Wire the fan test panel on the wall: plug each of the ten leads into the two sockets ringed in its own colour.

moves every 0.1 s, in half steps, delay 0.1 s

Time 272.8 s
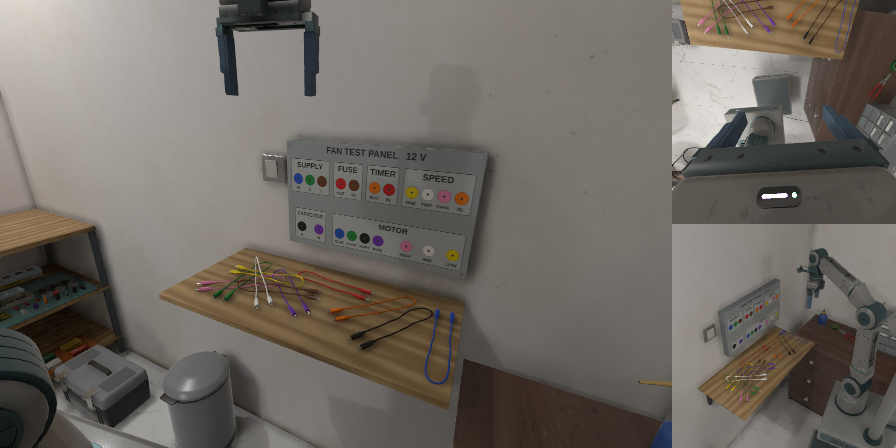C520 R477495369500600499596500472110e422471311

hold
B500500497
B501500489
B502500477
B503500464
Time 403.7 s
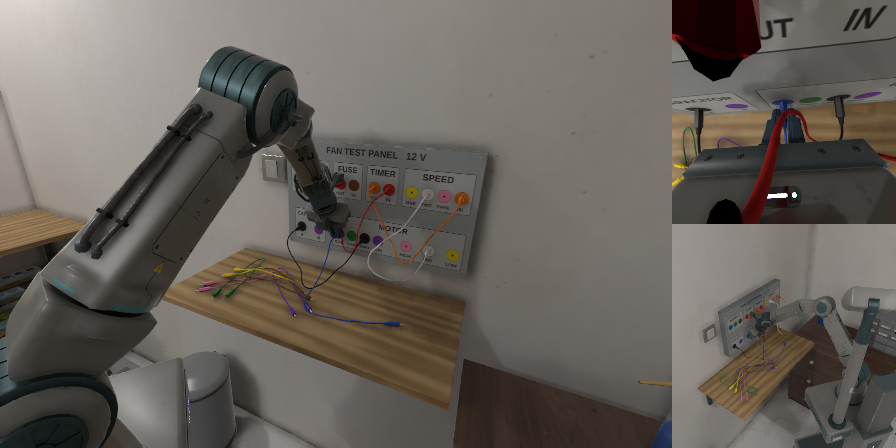C520 R504585462525581553590500457009e474497355

hold
hold
R500500496500500500517
hold
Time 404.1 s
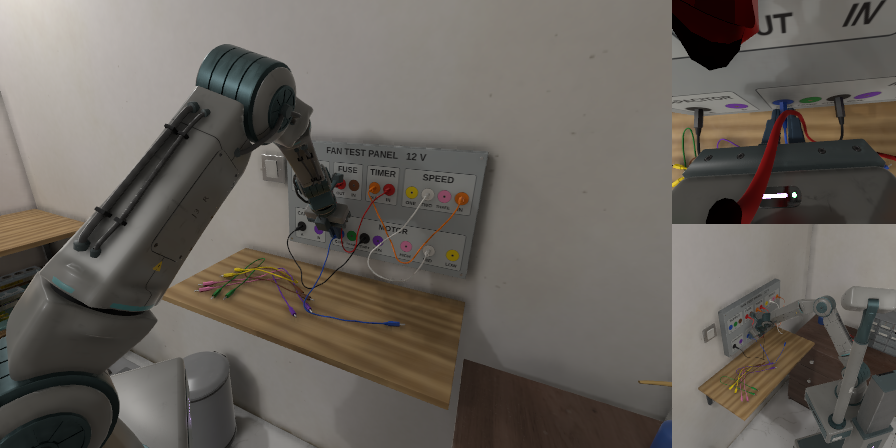C520 R504585462526580554590500457009e474496354

hold
R500500500
R498500495
R494498487
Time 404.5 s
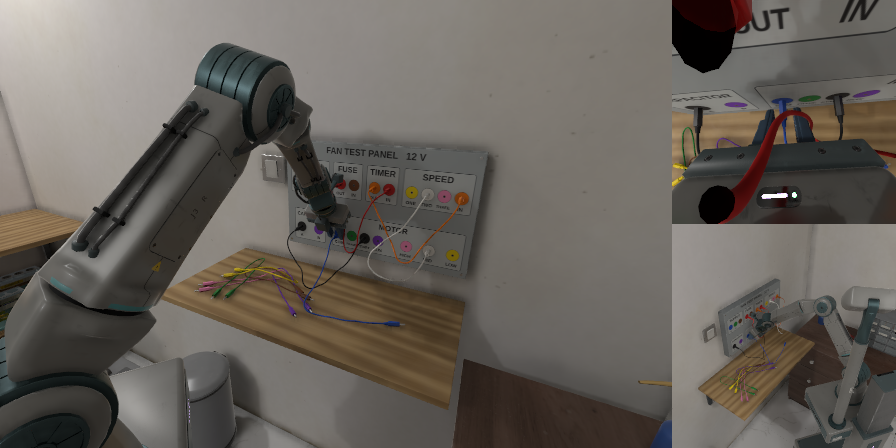C520 R504585461526580554590500457026e473496354

R484494464
R468492434
R455490405
R448488390
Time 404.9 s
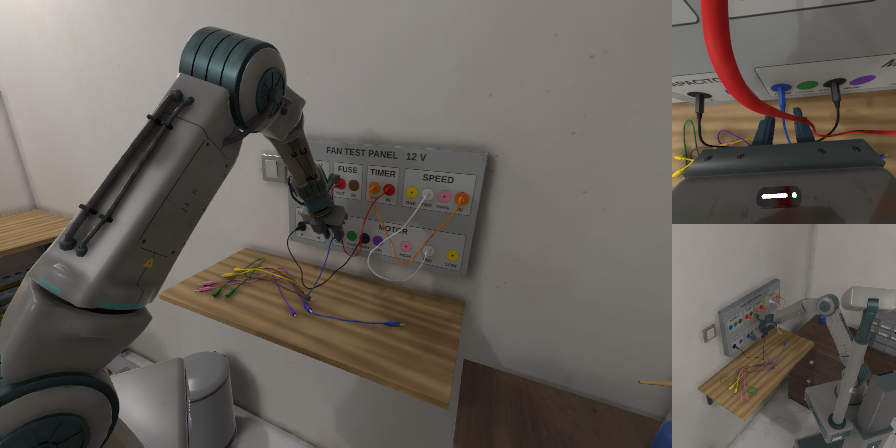C520 R500584454526580554590500457026e470491349

R446488385e428440427
R445490382e422446425
R448490392
R457492406
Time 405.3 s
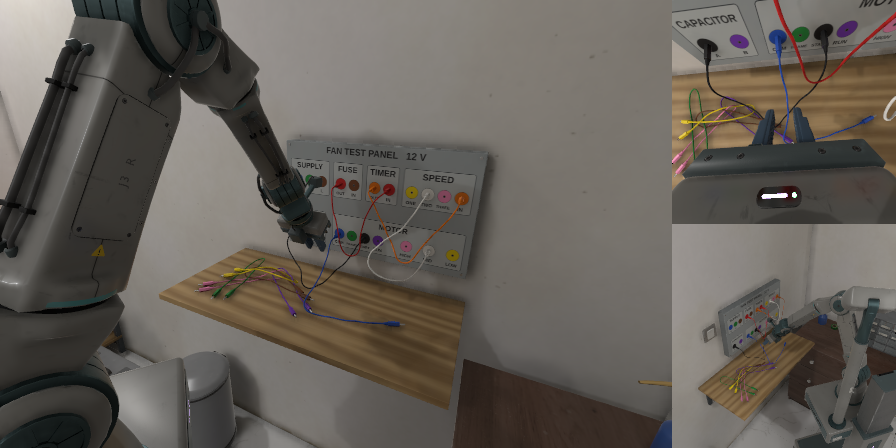C520 R489582431526580555590500457026e455479334

R472496435
R483500467
R495500490
hold
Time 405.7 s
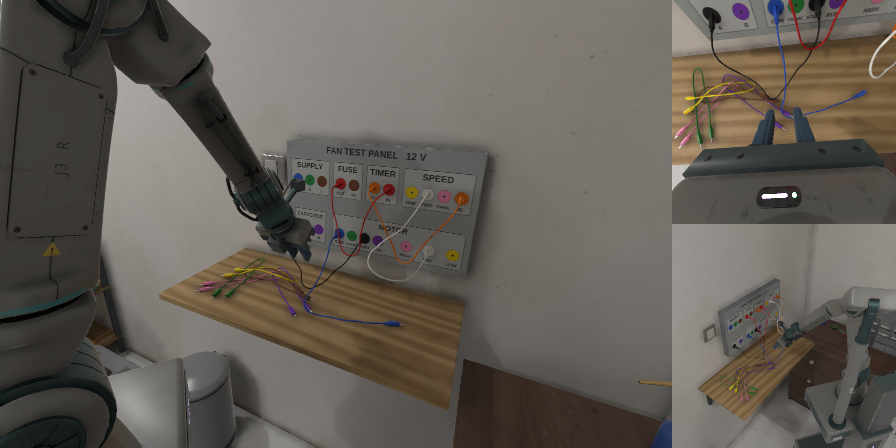C520 R482580416526580554590500457026e446474324

R500500500
hold
hold
hold
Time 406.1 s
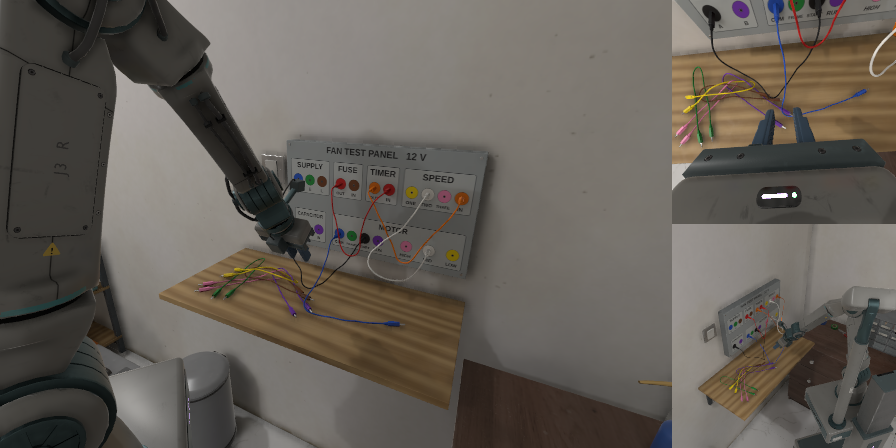C520 R482581416525580554590501457026e446474324

hold
R502500501502502501500
R506500502
R505498504504504501500
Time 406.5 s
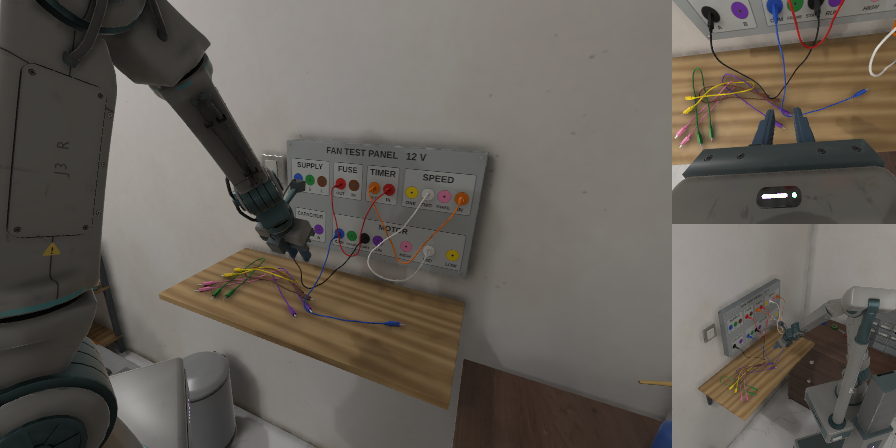C520 R482581416526580554590501456026e446474324

R509498505504504501500
R506498507506504502500
R510498506505506504500e508502501
R510498506507506505500e511502500
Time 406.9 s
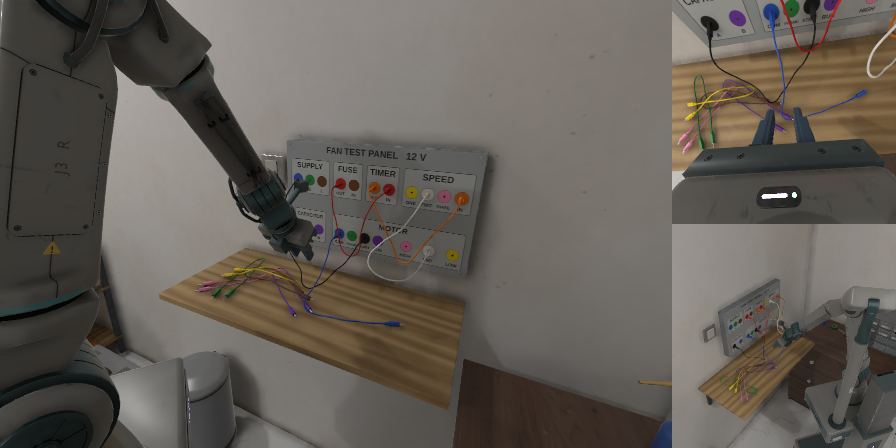C520 R484580418526579556589504454026e446474325

R512498507506508507500
R508500507508508507500
R510500508507508509500
R508502507507508509500
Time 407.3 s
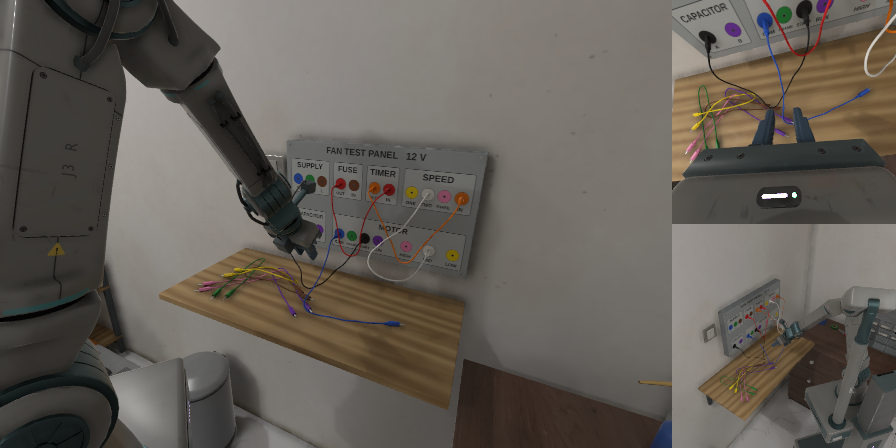C520 R486580419525577558585510449026e448474326

R511504504506508511500
R507506505506508513500e508502507
R506506502503508514500e508502507
R504510501501508515500
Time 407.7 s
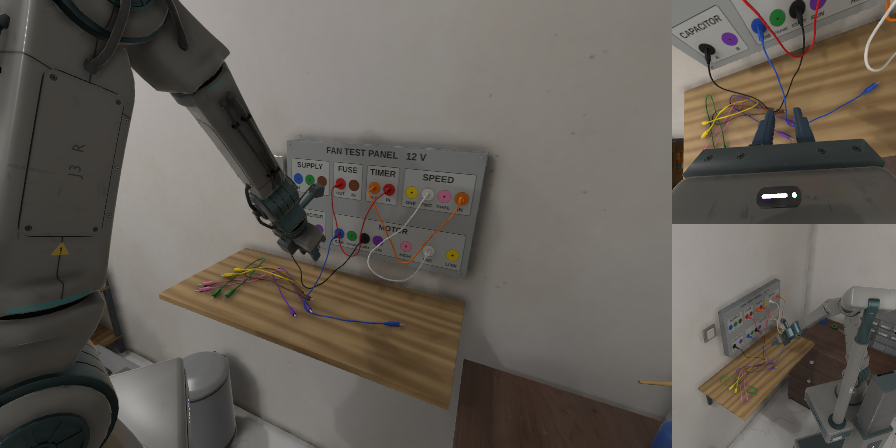C520 R488581420522577560581520445026e449475327

R505514498500510517500
R505516491500512517500e508506507
R504518489498512516500e510504506
R507522483493512517500e510506508
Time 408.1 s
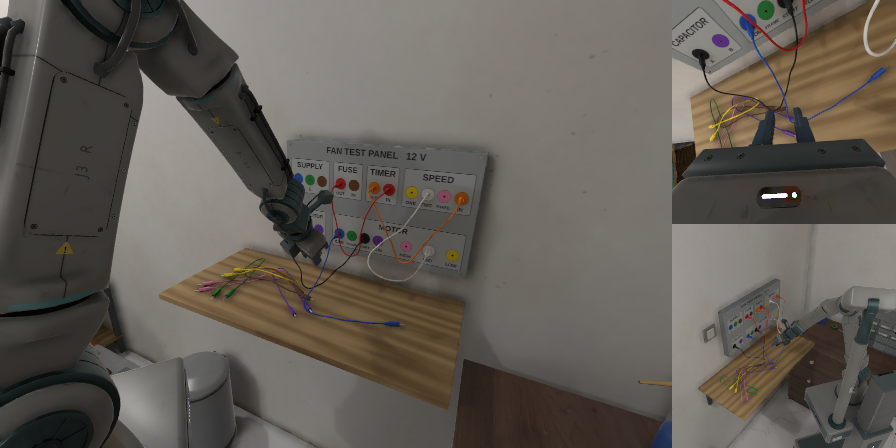C520 R488584419518579559574528439026e451476329

R509524482491514518500e509506510
R511526476489516517500e507506509
R513526471488518515500e507504509
R515526467484518513500e506504511
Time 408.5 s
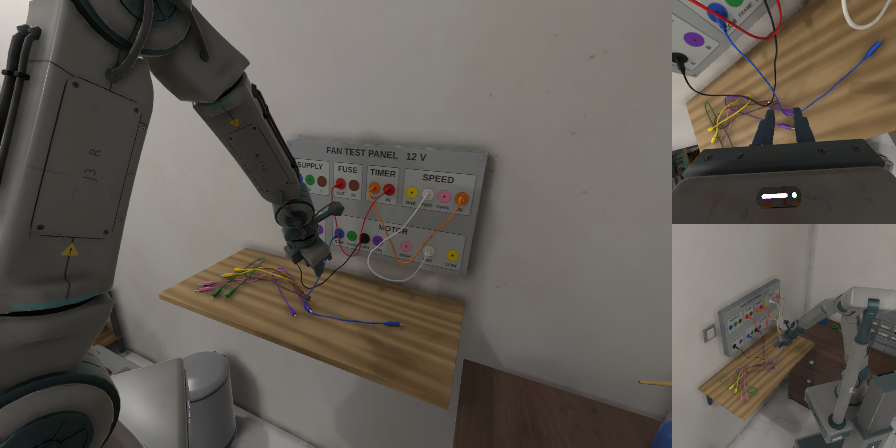C520 R490589415513584552564533430026e453477331

R520526465483520511500e506504511
R524526460482522508500e506504511
R527526457483524506500e507504509
R532522457481524504500e506506511
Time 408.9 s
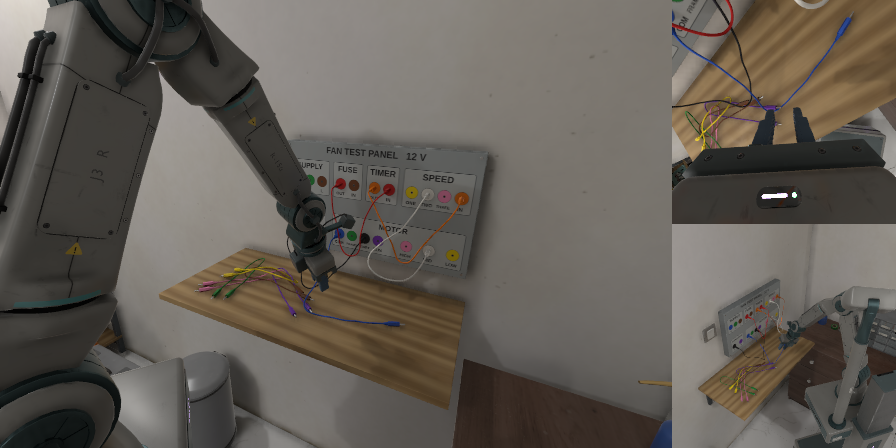C520 R495595407514591539550527418026e454478333

R536520456483526500500e506506511
R538516457484526498500e505506510
R540514458485526494500e505506510
R544510459484526492500e505506510
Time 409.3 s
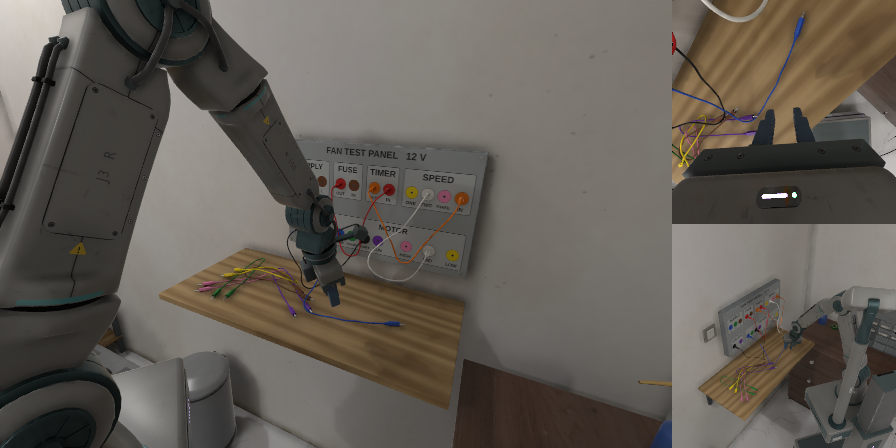C520 R502598398520595525534517408026e456479335

R543508461487524490500e505504510
R544504464489524489500e505504508
R544500465490522487500e503504508
R542498469492522486500e503504508
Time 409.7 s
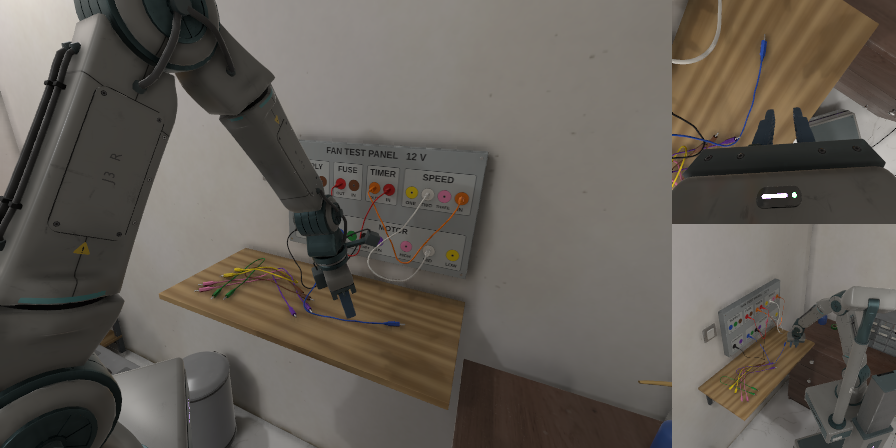C520 R511600390530595512519506402026e457480337

R541496473495520485500e502504507
R537496476495518485500e502504507
R533494481496514488500e502504505
R530494484498512489500e502502505
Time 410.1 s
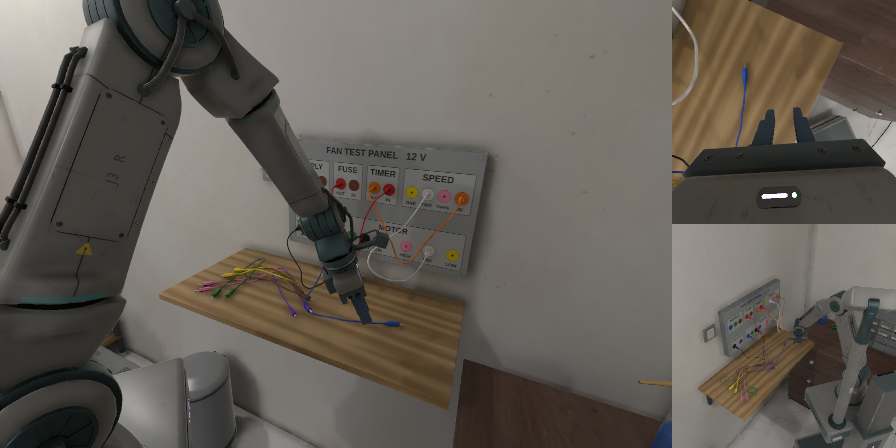C520 R519599385540591503506501400026e457480338

R527494485498512489500e502502505
R521494489499510491500
R518494492500508494500
R513496494500504496500
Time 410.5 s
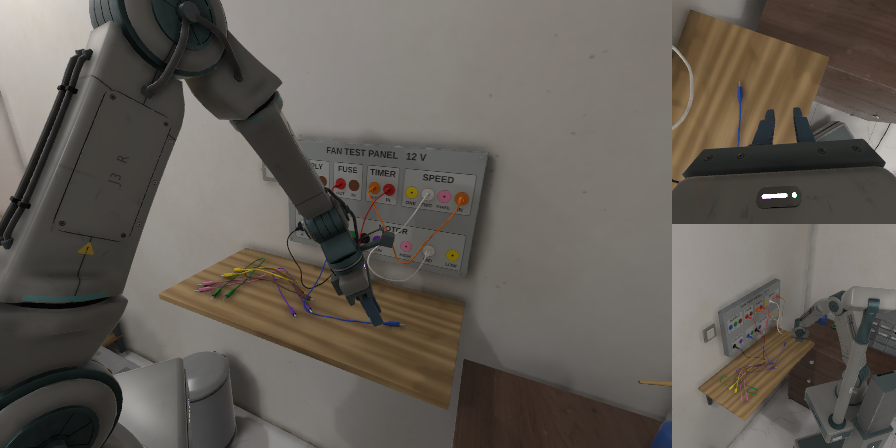C520 R524598382547588499498500400026e458481339

R508498495500502496500
hold
hold
hold
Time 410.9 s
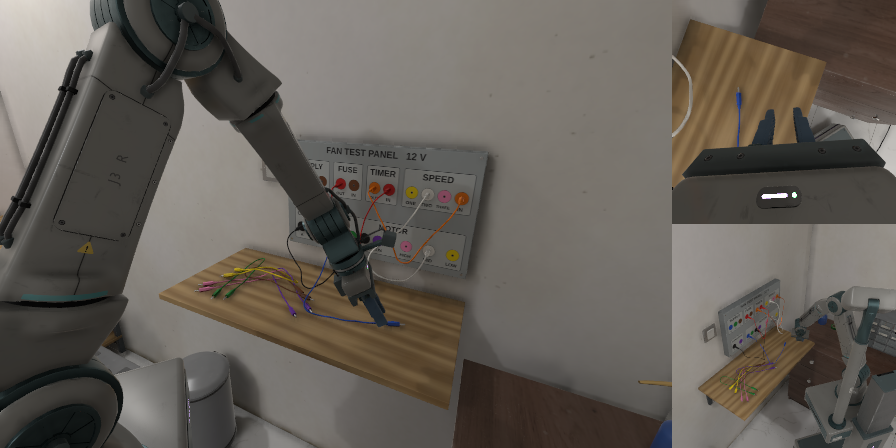C520 R526597381549587498497500400026e457481339

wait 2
R503502503
R512516524500502500500
R523534550
R538554584
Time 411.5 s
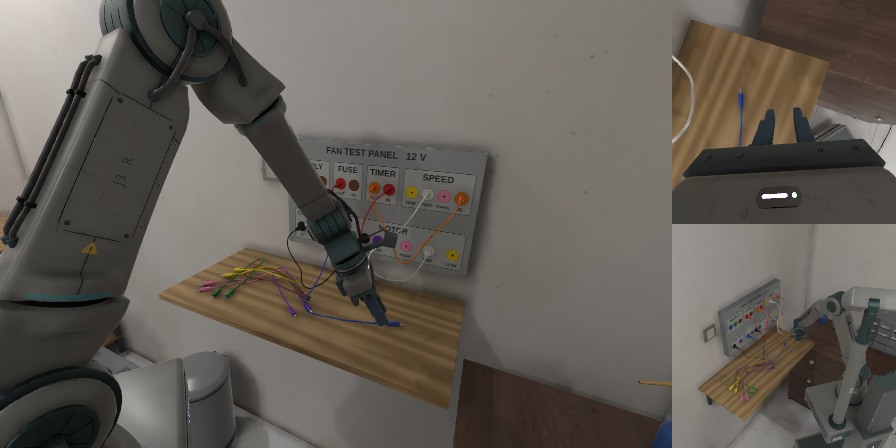C520 R528599384549587498496500400026e458482341

R548564602e561572582
R547556600
R541538582
R523518552
